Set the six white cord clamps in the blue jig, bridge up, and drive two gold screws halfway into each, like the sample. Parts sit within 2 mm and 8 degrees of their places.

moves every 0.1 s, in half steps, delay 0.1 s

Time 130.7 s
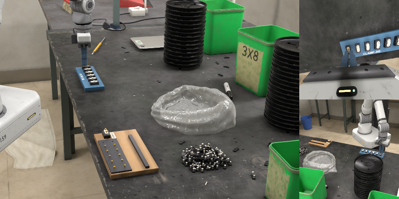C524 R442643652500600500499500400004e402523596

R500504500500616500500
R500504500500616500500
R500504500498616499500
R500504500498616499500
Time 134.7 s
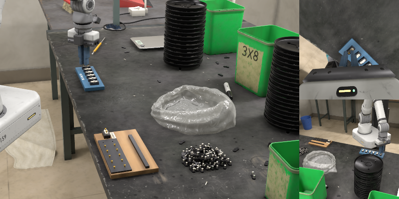C524 R442643652500600500593500463009e402522596

R500500503500414500500
R499500504500394500500
R496498505500390500500
R495498504500390500500
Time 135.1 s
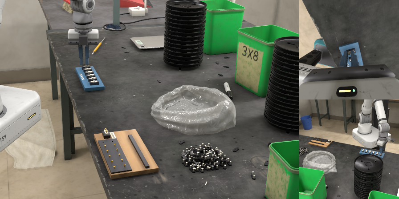C524 R442643653500600500595500531009e402523596

R494500501500390500500
R494500498500390500500
R495500496500388503500
R496500495500388503500
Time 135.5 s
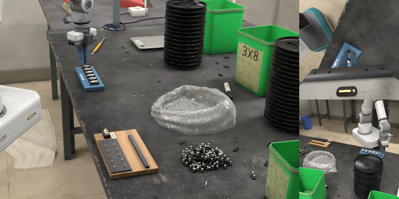C524 R441643653500600500543500590009e401522596

R498500493500390500500
R501500493500390500500
R501500493500390500500
R502502494500390500500
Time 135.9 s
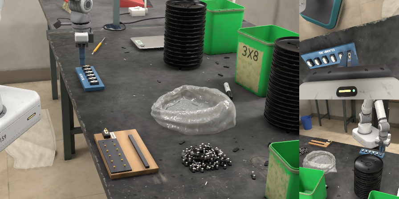C524 R441643651500600500464500593009e401522595

R504500495500390500500
R506502495499390502500
R505502496499394502500
R504502498500422500500
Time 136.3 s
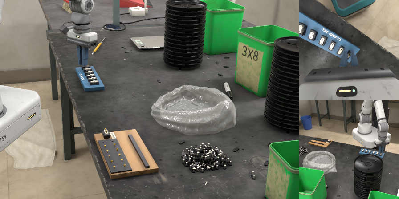C524 R442643650500600500408500540009e402522595

R501500498500456500500
R500500500500482500500
R500500500500494500500
hold
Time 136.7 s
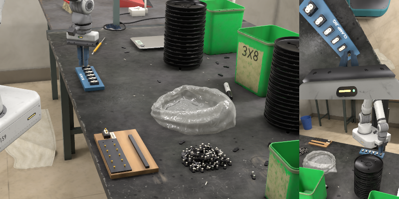C524 R442643650500600500402500520009e402522595

hold
R500500500500500500491
hold
hold
hold
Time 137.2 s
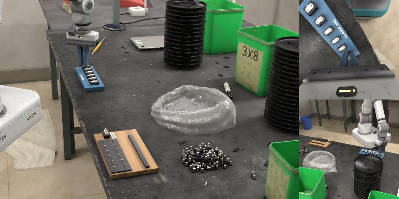C524 R442643650500600500402500520004e402522595

hold
R500502500
R500504500500508500500
R497504500500548500500
R496504502500590500500
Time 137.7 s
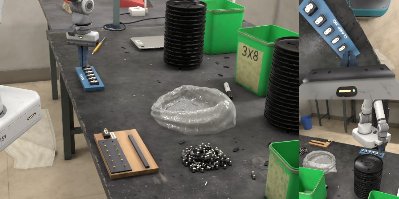C524 R442644650500600500403500526003e402522595

R495504504500610500500
R496504505500614500500
R496504505500616500500
R498504506500618500500
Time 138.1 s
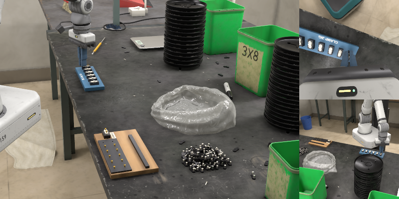C524 R441644651500600500450500587003e401522596

R499504507500616500500
R501504506500616500500
R502504507500616500500
R504504505500610500500
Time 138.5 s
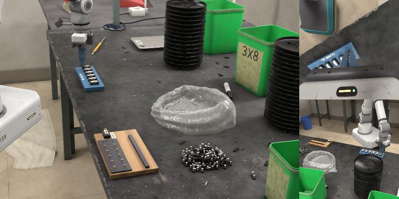C524 R441644653500600500531500595004e402523597

R503504502500570500500
R502502501500528500500
hold
hold
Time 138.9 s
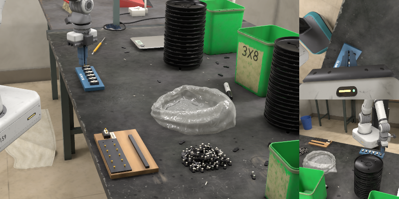C524 R441644653500600500567500574004e402523597

hold
R501500498500500500510
R501500498500500500506
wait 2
R500500500500492500500
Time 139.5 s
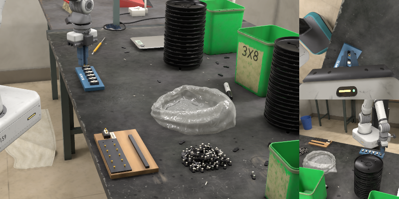C524 R441644653500600500567500574009e402523597

R498498499500456500500
R498496496500416500500
R498496493500394500500
R498498493500390500500
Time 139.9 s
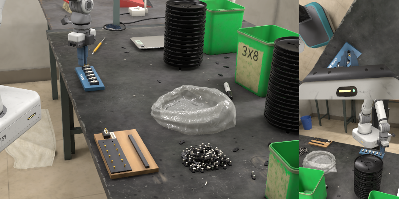C524 R441643653500600500532500595009e401522596

R499500494500390500500
R502500494500390500500
R503500492500390500500
R505500494499390502500
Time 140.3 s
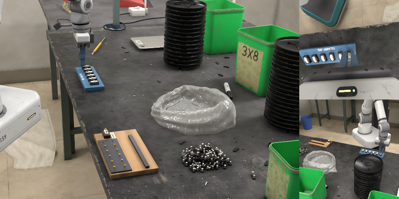C524 R441643651501600500454500589009e401522595

R504500495499390502500
R504502498500394500500
R504500498502422501500
R503500500500456500491
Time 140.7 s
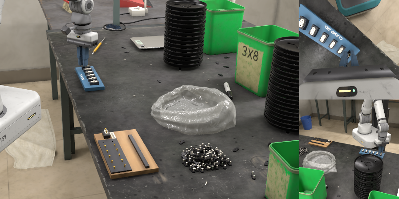C524 R442643650500600500405500531009e402522595

R500500500500480500500
hold
hold
hold
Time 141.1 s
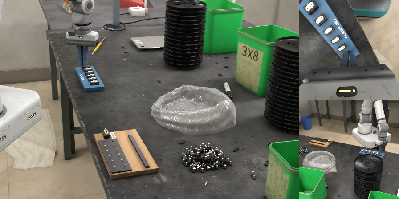C524 R442643650500600500402500518003e402522595

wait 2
R500502500
R500504500500508500500
R499504502500546500500
R496504502500590500500
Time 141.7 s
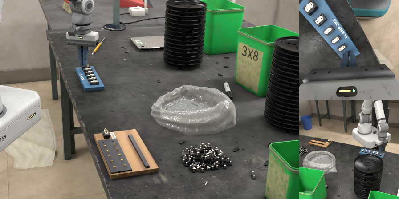C524 R442644650500600500403500524003e402522595

R493504502500612500500
R495504504500616500500
R496504505499616502500
R498504506499616502500
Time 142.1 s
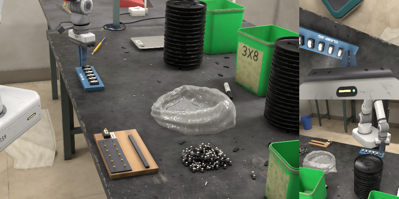C524 R441644651501600500449500586003e401522596

R499504504500616500500
R501504506500616500500
R502504507500616500500
R504504505500608500500
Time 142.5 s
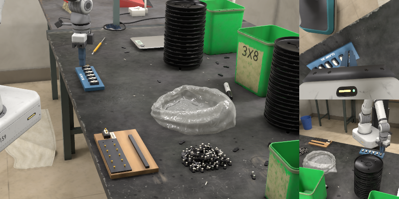C524 R441644653500600500529500596003e402523597

R503504502500570500500
R502502501500528500500
hold
hold
